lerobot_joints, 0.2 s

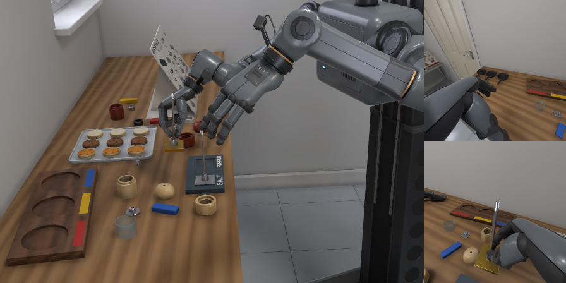R joints 28 43 -36 119 23 -75 85, 598 -106 1004, 15 42 -89, 94 -34 0, 0, tips 23 38 124, 24 56 123, 6 44 75, -13 40 67. L joints 30 77 -4 113 73 -78 68, 600 338 1205, 14 -43 -89, -91 -41 5, 96, tips 17 13 122, 29 -106 123, 6 -107 125, -18 -107 121. Torso joints 693. Base. Camera 973 1288 1610, -30 -86 -41, -93 35 -6
{"right_j1.pos": 27.7, "right_j2.pos": 43.2, "right_j3.pos": -36.3, "right_j4.pos": 119.5, "right_j5.pos": 22.7, "right_j6.pos": -75.0, "right_j7.pos": 85.3, "right_grip.pos": 0, "right_thumb_x.pos": 23.1, "right_thumb_y.pos": 37.8, "right_thumb_z.pos": 123.8, "right_index_x.pos": 24.3, "right_index_y.pos": 56.0, "right_index_z.pos": 122.7, "right_middle_x.pos": 5.6, "right_middle_y.pos": 43.7, "right_middle_z.pos": 75.1, "right_ring_x.pos": -13.1, "right_ring_y.pos": 40.1, "right_ring_z.pos": 66.6, "left_j1.pos": 29.7, "left_j2.pos": 77.4, "left_j3.pos": -3.6, "left_j4.pos": 113.2, "left_j5.pos": 73.0, "left_j6.pos": -78.3, "left_j7.pos": 67.5, "left_grip.pos": 100, "left_thumb_x.pos": 16.9, "left_thumb_y.pos": 12.7, "left_thumb_z.pos": 122.0, "left_index_x.pos": 29.1, "left_index_y.pos": -106.0, "left_index_z.pos": 123.5, "left_middle_x.pos": 5.6, "left_middle_y.pos": -106.9, "left_middle_z.pos": 124.6, "left_ring_x.pos": -18.0, "left_ring_y.pos": -107.0, "left_ring_z.pos": 121.0, "t1.pos": 692.9, "forward.pos": 0.0, "left.pos": 0.0, "turn_left.pos": 0.0}

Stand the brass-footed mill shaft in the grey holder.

{"right_j1.pos": 19.8, "right_j2.pos": 49.7, "right_j3.pos": -32.1, "right_j4.pos": 127.8, "right_j5.pos": 23.8, "right_j6.pos": -74.5, "right_j7.pos": 85.8, "right_grip.pos": 0, "right_thumb_x.pos": 24.6, "right_thumb_y.pos": 44.7, "right_thumb_z.pos": 121.8, "right_index_x.pos": 23.3, "right_index_y.pos": 50.5, "right_index_z.pos": 120.5, "right_middle_x.pos": 5.6, "right_middle_y.pos": 43.7, "right_middle_z.pos": 75.2, "right_ring_x.pos": -13.1, "right_ring_y.pos": 39.6, "right_ring_z.pos": 66.7, "left_j1.pos": 29.5, "left_j2.pos": 77.5, "left_j3.pos": -3.4, "left_j4.pos": 113.2, "left_j5.pos": 73.0, "left_j6.pos": -78.3, "left_j7.pos": 67.5, "left_grip.pos": 100, "left_thumb_x.pos": 16.8, "left_thumb_y.pos": 12.6, "left_thumb_z.pos": 122.0, "left_index_x.pos": 29.1, "left_index_y.pos": -106.0, "left_index_z.pos": 123.5, "left_middle_x.pos": 5.6, "left_middle_y.pos": -106.9, "left_middle_z.pos": 124.6, "left_ring_x.pos": -18.0, "left_ring_y.pos": -107.0, "left_ring_z.pos": 121.0, "t1.pos": 692.9, "forward.pos": 0.0, "left.pos": 0.0, "turn_left.pos": 0.0}
